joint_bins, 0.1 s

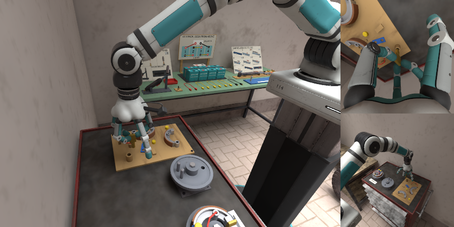R joints 11 54 71 0 55 -6, 712 -125 105, 0 0 -100, 100 -8 0, 16, tips 0 -16 132, 91 -29 144, 10 13 133, -10 13 133, -91 -30 144. Torso joints 881. Base. Camera 811 324 476, -39 -76 -52, -90 43 5

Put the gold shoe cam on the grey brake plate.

125 115 145 128 124 131 2 128 128 128 128 128 128 128 128 128 128 128 128 128 128 128 128 128 128 128
